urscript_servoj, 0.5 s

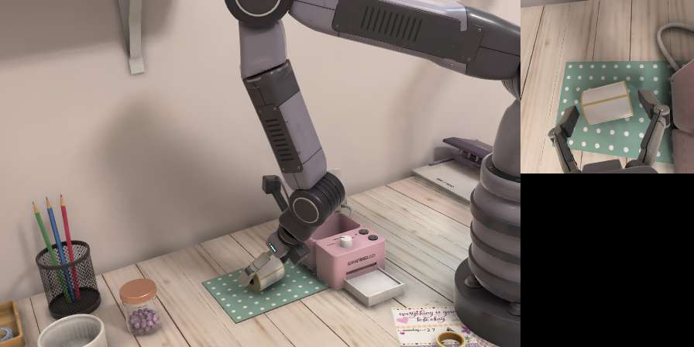R joints -14 65 132 32 -52 14, 389 7 34, 55 -30 -78, -48 -88 0, 76. Camera 82 801 538, 33 -87 -37, -94 -31 -10
servoj([-0.2359, 1.1282, 2.2980, 0.5642, -0.9063, 0.2422])
rq_move(44)

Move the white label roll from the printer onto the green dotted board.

servoj([-0.2643, 0.9520, 2.4086, 0.6170, -0.8478, 0.2027])
